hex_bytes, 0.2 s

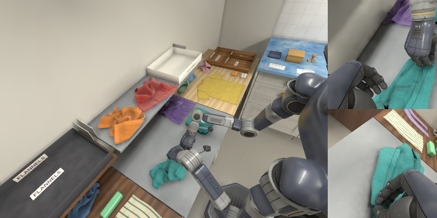R 91 939 549, 0 100 0, -54 0 -84, 0, tips 16 43 122, 21 58 125, 4 58 125, -13 53 122, -27 55 109. L 18 790 400, -1 100 0, 46 0 -89, 35, tips 15 -22 124, 21 -72 125, 4 -72 125, -13 -72 122, -28 -74 109. Base. Camera 978, -6 71 70, 100 8 0

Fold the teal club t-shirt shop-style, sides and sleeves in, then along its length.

8317F9772800800800FFF800800800800800800800800800800800800800800800800800800800800800A1B800800800800800800800800800800800800800800800800800800
